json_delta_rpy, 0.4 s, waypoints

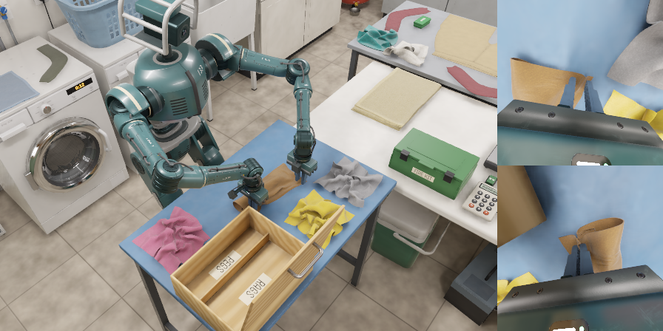R 449 -49 815, -1 1 -100, -100 3 1, 3. L 500 176 814, 0 0 -100, 100 -1 0, 18. Base. Camera 1140 -798 2084, -48 51 -72, 75 66 -4

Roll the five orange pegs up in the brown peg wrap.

{"right": {"position": {"x": -0.5, "y": -0.4, "z": -2.0}, "rotation": {"roll": -0.1, "pitch": 0.2, "yaw": 0.0}, "grip": 0.05}, "left": {"position": {"x": -4.9, "y": 1.1, "z": -4.0}, "rotation": {"roll": 0.1, "pitch": 0.6, "yaw": 0.0}, "grip": 0.08}, "base": {"forward": -0.2, "left": 0.0, "turn_left": 0.0}}
